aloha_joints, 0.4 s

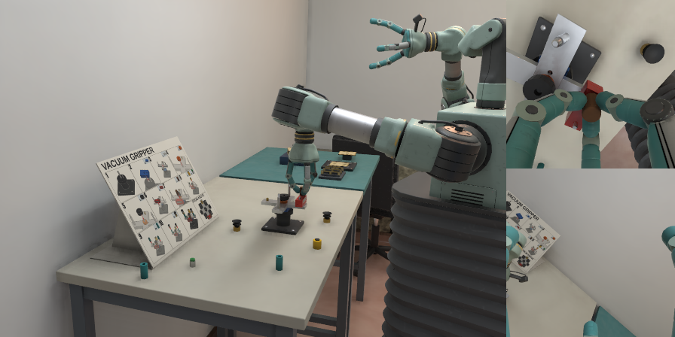R joints 90 59 -19 130 -124 90 -84, 423 -219 561, 82 57 -7, 58 -81 12, 142, tips 0 -82 147, 71 41 147, -71 41 147. L joints 103 14 -105 87 -105 95 -60, 520 32 125, 0 0 -100, -20 -98 0, 12, tips 0 15 146, 12 -7 146, -13 -7 146. Torso joints 358. Base. Camera -241 1242 538, 60 -76 -24, -78 -62 1
[1.806, 0.253, -1.839, 1.521, -1.830, 1.653, -1.053, 0.09, 0.000, 0.015, 0.146, 0.012, -0.007, 0.146, -0.013, -0.007, 0.146, 1.563, 1.022, -0.333, 2.262, -2.163, 1.577, -1.473, 1.00, 0.000, -0.082, 0.147, 0.071, 0.041, 0.147, -0.071, 0.041, 0.147, 0.358, 0.000, 0.000, 0.000]

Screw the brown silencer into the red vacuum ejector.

[1.843, 0.237, -1.906, 1.518, -1.755, 1.582, -2.160, 0.00, 0.000, 0.003, 0.140, -0.002, 0.003, 0.137, 0.001, 0.001, 0.138, 1.563, 1.021, -0.333, 2.261, -2.164, 1.577, -1.473, 1.00, 0.000, -0.082, 0.147, 0.071, 0.041, 0.147, -0.071, 0.041, 0.147, 0.358, 0.000, 0.000, 0.000]
